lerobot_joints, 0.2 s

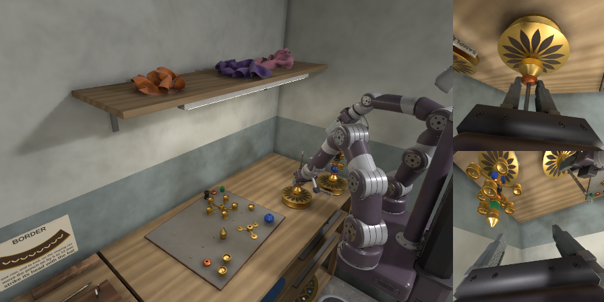R joints 15 -19 -6 120 1 47 -1, 372 -272 378, 59 -15 -79, 25 97 0, 94. L joints -38 17 20 109 -3 -3 3, 447 -110 114, 48 -38 -79, 61 79 0, 31. Torso joints 593. Base. Camera -61 1011 843, 60 -67 -43, -74 -67 2
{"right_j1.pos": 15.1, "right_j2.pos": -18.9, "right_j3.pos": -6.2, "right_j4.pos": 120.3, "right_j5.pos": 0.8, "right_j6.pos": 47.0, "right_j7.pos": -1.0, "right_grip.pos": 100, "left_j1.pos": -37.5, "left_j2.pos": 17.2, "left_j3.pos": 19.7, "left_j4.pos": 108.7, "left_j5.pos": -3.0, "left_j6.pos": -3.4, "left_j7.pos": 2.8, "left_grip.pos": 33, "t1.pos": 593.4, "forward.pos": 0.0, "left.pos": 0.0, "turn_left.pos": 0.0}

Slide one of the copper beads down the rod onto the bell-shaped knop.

{"right_j1.pos": 15.1, "right_j2.pos": -18.9, "right_j3.pos": -6.3, "right_j4.pos": 120.3, "right_j5.pos": 0.7, "right_j6.pos": 47.0, "right_j7.pos": -1.0, "right_grip.pos": 100, "left_j1.pos": -37.5, "left_j2.pos": 17.2, "left_j3.pos": 19.6, "left_j4.pos": 108.8, "left_j5.pos": -3.1, "left_j6.pos": -3.4, "left_j7.pos": 2.8, "left_grip.pos": 63, "t1.pos": 593.5, "forward.pos": 0.0, "left.pos": 0.0, "turn_left.pos": 0.0}
